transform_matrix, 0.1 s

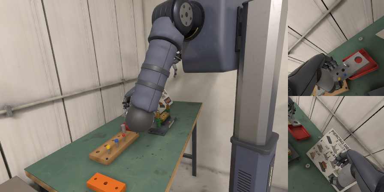R 501 -250 1113, 0 -1 -100, 77 64 0, 39, tips 15 20 124, 21 74 125, 4 74 126, -12 75 122, -28 76 109. L 395 192 979, 1 0 -100, -88 -48 -1, 42, tips 15 -18 124, 21 -75 126, 4 -75 126, -13 -75 121, -27 -88 110. Base. Camera -240 598 1206, 78 -59 -21, -62 -78 -8
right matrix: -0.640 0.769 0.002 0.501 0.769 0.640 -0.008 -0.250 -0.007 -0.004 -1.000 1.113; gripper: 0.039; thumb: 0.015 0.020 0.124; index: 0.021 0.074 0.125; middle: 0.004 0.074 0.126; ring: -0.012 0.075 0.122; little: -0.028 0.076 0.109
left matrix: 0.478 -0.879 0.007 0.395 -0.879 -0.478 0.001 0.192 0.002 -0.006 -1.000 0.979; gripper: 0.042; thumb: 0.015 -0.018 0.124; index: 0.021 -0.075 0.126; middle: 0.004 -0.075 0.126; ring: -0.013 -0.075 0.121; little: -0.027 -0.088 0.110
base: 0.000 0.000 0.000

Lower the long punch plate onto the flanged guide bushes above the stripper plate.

right matrix: -0.640 0.769 0.002 0.500 0.769 0.640 -0.007 -0.251 -0.007 -0.003 -1.000 1.113; ring: -0.012 0.074 0.122; little: -0.028 0.077 0.109
left matrix: 0.454 -0.891 -0.001 0.382 -0.891 -0.454 0.005 0.141 -0.005 -0.001 -1.000 0.989; gripper: 0.027; thumb: 0.017 -0.048 0.116; index: 0.021 -0.058 0.122; middle: 0.004 -0.066 0.123; ring: -0.012 -0.072 0.121; little: -0.027 -0.089 0.110
